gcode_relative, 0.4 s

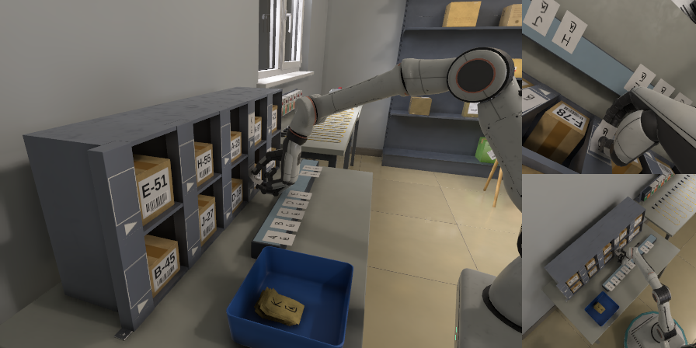R 803 -97 90, 86 17 -47, -47 -5 -88, 29, tips 23 44 174, 33 96 177, 9 93 178, -14 57 93, -31 56 84. Base. Camera 286 749 485, 48 -80 -36, -85 -52 1

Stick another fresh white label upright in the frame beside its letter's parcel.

G91 G1 X-3.3 Y-1.2 Z2.1 A-1.6 B7.6 C0.0 S37.9
M100 (thumb) 0.1 10.9 0.2
M100 (index) 0.6 -0.9 1.2
M100 (middle) 0.0 0.2 -1.1
M100 (ring) 0.1 0.0 -1.1
